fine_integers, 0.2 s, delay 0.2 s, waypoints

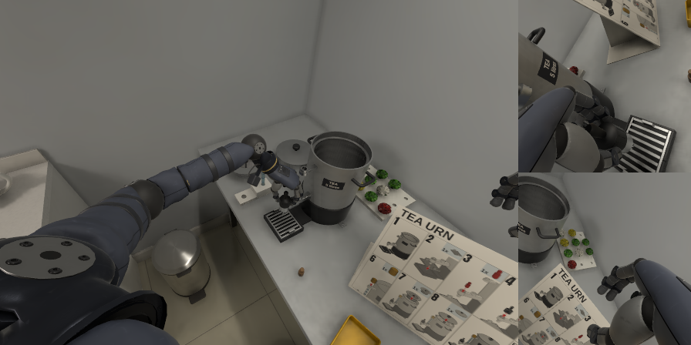R 501 -199 452, 0 0 -100, 98 18 0, 41, tips 15 19 124, 23 75 126, 6 75 126, -10 40 66, -22 39 60. L 573 203 154, 0 0 -100, -35 94 0, 28, tips 17 -25 124, 24 -69 125, 6 -67 125, -10 -43 56, -22 -42 50. Base. Camera 120 41 762, 61 35 -71, 50 -87 0
50144,-19949,45193,20094,24124,-25,4061,1475,1919,12430,2331,7510,12551,588,7450,12568,-980,3999,6591,-2151,3905,5962,57276,20258,15435,5546,-30922,70,2830,1681,-2455,12430,2408,-6853,12543,582,-6717,12494,-992,-4289,5605,-2185,-4191,5049,0,0,0

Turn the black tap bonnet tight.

50164,-19986,45219,19958,24191,69,4061,1492,1921,12427,2328,7513,12549,585,7453,12565,-981,4003,6605,-2141,3898,6007,57187,20139,15437,5363,-30936,65,3673,1636,-1942,12456,2396,-7365,12550,599,-7219,12524,-1010,-4244,5575,-2110,-4095,5120,-21,3,-4
